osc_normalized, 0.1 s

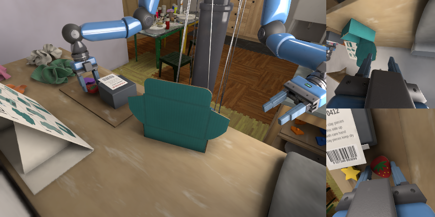R 482 -441 823, 10 19 -98, 89 -45 0, 57. L 572 263 938, 55 -67 -50, 78 63 0, 48. Base. Camera 1056 85 1286, -73 -24 -64, -32 95 1

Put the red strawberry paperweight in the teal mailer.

[0.003, 0.009, 0.163, -0.003, -0.001, -0.014, -0.09, 0.000, 0.000, 0.000, 0.000, 0.000, 0.000, -0.02, 0.000, 0.000, 0.000]
